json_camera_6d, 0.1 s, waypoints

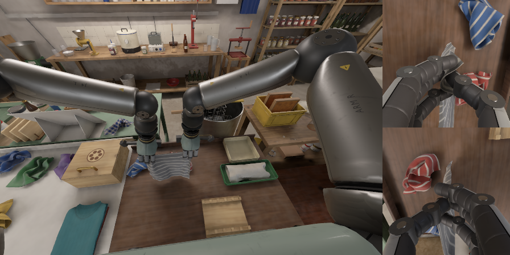R -11 123 600, -7 69 72, 12 73 -68, 0, tips 0 -5 144, 23 -5 144, 0 8 149, -23 -3 145. L -196 140 581, -20 69 69, -11 -72 69, 0, tips 0 8 145, 23 4 144, 0 -9 150, -23 4 144. Base. Camera 780, 0 -69 -73
{"right": {"position": [-0.011, 0.123, 0.600], "rotation": [0.991, -0.039, 0.128, 0.116, 0.725, -0.679], "gripper": 0.000, "thumb": [0.000, -0.005, 0.144], "index": [0.023, -0.005, 0.144], "middle": [0.000, 0.008, 0.149], "ring": [-0.023, -0.003, 0.145]}, "left": {"position": [-0.196, 0.140, 0.581], "rotation": [-0.973, -0.066, -0.219, -0.106, -0.720, 0.686], "gripper": 0.000, "thumb": [0.000, 0.008, 0.145], "index": [0.023, 0.004, 0.144], "middle": [0.000, -0.009, 0.150], "ring": [-0.023, 0.004, 0.144]}, "base": [0.000, 0.000, 0.000]}

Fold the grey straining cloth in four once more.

{"right": {"position": [-0.011, 0.131, 0.604], "rotation": [0.991, -0.039, 0.128, 0.116, 0.725, -0.679], "gripper": 0.000, "thumb": [0.000, 0.004, 0.140], "index": [0.023, -0.005, 0.144], "middle": [0.000, -0.005, 0.144], "ring": [-0.023, -0.004, 0.144]}, "left": {"position": [-0.195, 0.149, 0.585], "rotation": [-0.974, -0.062, -0.216, -0.106, -0.721, 0.685], "gripper": 0.000, "thumb": [0.000, -0.004, 0.139], "index": [0.023, 0.004, 0.144], "middle": [0.000, 0.005, 0.144], "ring": [-0.023, 0.005, 0.144]}, "base": [0.000, 0.000, 0.000]}
